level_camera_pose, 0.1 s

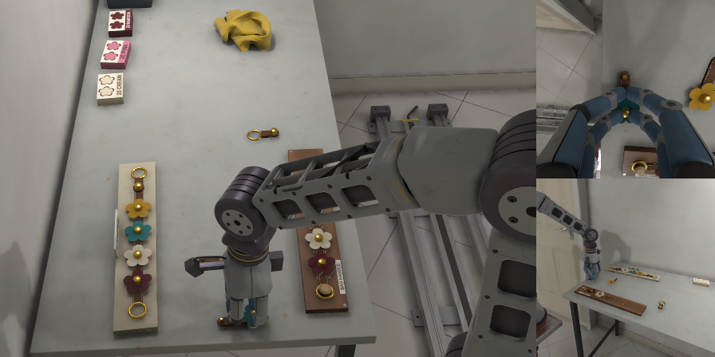R -33 947 614, -5 100 -2, -17 1 98, 0, tips 18 -6 146, 18 7 146, -18 10 147, -18 -11 147. Base. Camera 978, 0 72 69, 100 -1 0
R492737404495600498483501598000t500500500i500500500m500500500r500500500 B500500500

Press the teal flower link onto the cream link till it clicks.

R494731408495600499496501600000t500502499i500496498m500494498r500507498
